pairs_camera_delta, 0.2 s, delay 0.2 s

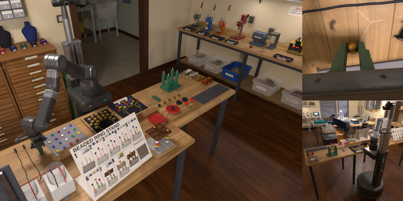R -672 313 1376, -1 83 56, -66 -43 62, 19. Base. Camera 1065, 1 -83 -56

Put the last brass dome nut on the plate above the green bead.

position x=+59 y=-60 z=-36 rotation rx=+0.1 ry=-15.9 rz=-10.9 grip=-6 | base forward=+0 left=+0 turn_left=+0.0
